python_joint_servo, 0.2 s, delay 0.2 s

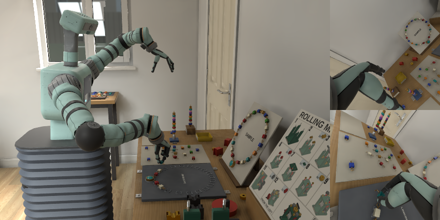R joints 36 67 -45 119 78 -65 40, 422 -213 48, -14 1 -99, 81 57 -11, 3, tips 13 29 104, 13 51 105, 5 37 53. L joints 119 70 -78 116 118 -100 105, 457 134 392, 0 0 -100, -100 0 0, 81, tips 13 10 103, 18 -89 104, 3 -90 105. Torso joints 269. Base. Camera 352 -1386 567, 7 97 -24, 100 -8 -1
right.servo_j([0.626, 1.167, -0.789, 2.070, 1.363, -1.139, 0.699])
right.gripper.move(0.003)
right.move_thumb(0.013, 0.029, 0.104)
right.move_index(0.013, 0.051, 0.105)
right.move_middle(0.005, 0.037, 0.053)
left.servo_j([2.076, 1.217, -1.363, 2.032, 2.065, -1.737, 1.832])
left.gripper.move(0.081)
left.move_thumb(0.013, 0.010, 0.103)
left.move_index(0.018, -0.089, 0.104)
left.move_middle(0.003, -0.090, 0.105)
torso.move(0.269)
base.move(0.000, 0.000, 0.000)

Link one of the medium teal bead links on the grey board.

right.servo_j([0.574, 1.348, -0.729, 1.800, 1.897, -1.077, -0.043])
right.gripper.move(0.000)
right.move_thumb(0.014, 0.035, 0.102)
right.move_index(0.014, 0.046, 0.103)
right.move_middle(0.005, 0.038, 0.053)
left.servo_j([2.077, 1.216, -1.363, 2.031, 2.065, -1.738, 1.832])
